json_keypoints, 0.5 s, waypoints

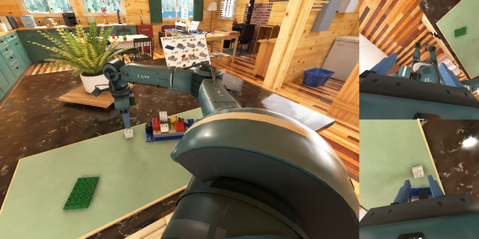R 490 -457 81, -1 0 -100, 67 -74 0, 46. L 313 164 487, 0 0 -100, 0 -100 0, 110. Base. Head -64 35. Camera 69 -79 459, 36 -73 -57, -90 -44 0
{"right": {"points": [490.2, -456.4, 201.1, 467.5, -432.6, 81.1, 511.8, -481.1, 81.0]}, "left": {"points": [312.5, 164.6, 606.7, 312.7, 99.4, 486.8, 312.5, 229.4, 486.6]}, "base": [0.0, 0.0, 0.000], "head": [-1.112, 0.611]}

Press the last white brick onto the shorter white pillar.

{"right": {"points": [493.4, -452.1, 180.8, 470.6, -428.4, 60.8, 515.9, -475.9, 60.8]}, "left": {"points": [312.2, 164.3, 606.5, 312.4, 99.1, 486.6, 312.1, 229.1, 486.4]}}
